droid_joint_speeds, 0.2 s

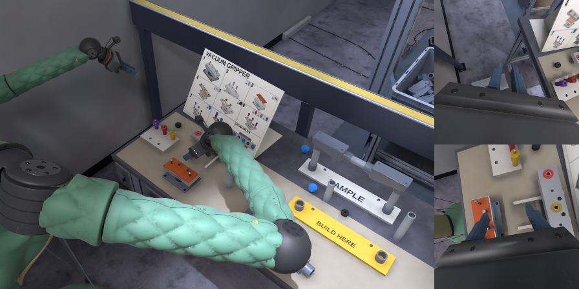R joints 57 65 -78 115 -88 48 -39, 665 -242 99, 11 59 -80, 98 -19 0, 78. L joints 40 41 -40 98 -123 58 -3, 898 220 158, 55 -45 -70, -62 -78 1, 19. Torso joints 745. Camera -143 -794 1153, 60 34 -72, 49 -87 0

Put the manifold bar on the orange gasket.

[0.05, -0.24, 0.13, -0.65, 0.54, 0.11, -0.63, 0.29, -0.01, 0.00, 0.00, 0.01, 0.00, 0.00, 0.00, 0.82, 0.003]
